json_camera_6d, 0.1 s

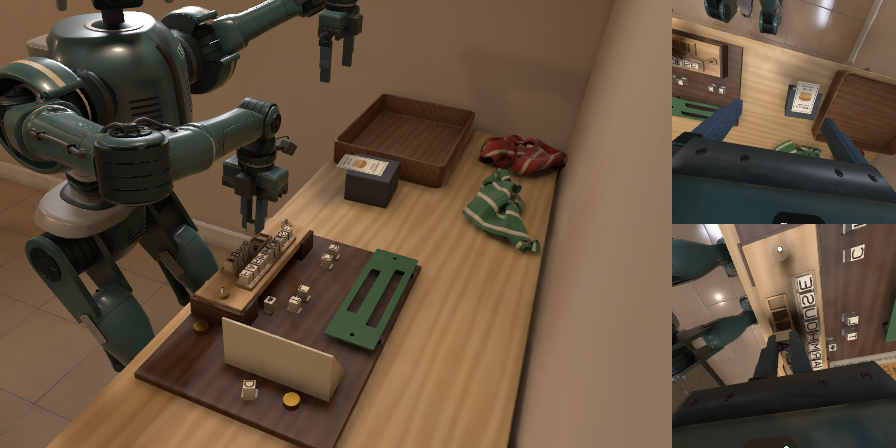R -156 -2 1048, -12 85 52, 91 30 -29, 17. L 1 -331 1184, -6 83 55, 38 -49 78, 110. Base. Camera 715, 6 -83 -55
{"right": {"position": [-0.156, -0.002, 1.048], "rotation": [0.405, -0.437, 0.803, 0.907, 0.305, -0.291], "gripper": 0.017}, "left": {"position": [0.001, -0.331, 1.184], "rotation": [-0.922, -0.258, 0.288, 0.382, -0.494, 0.781], "gripper": 0.110}, "base": [0.000, 0.000, 0.000]}

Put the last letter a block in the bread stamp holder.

{"right": {"position": [-0.156, -0.001, 1.050], "rotation": [0.381, -0.445, 0.810, 0.917, 0.291, -0.272], "gripper": 0.000}, "left": {"position": [0.001, -0.332, 1.184], "rotation": [-0.922, -0.257, 0.288, 0.382, -0.494, 0.781], "gripper": 0.110}, "base": [0.000, 0.000, 0.000]}
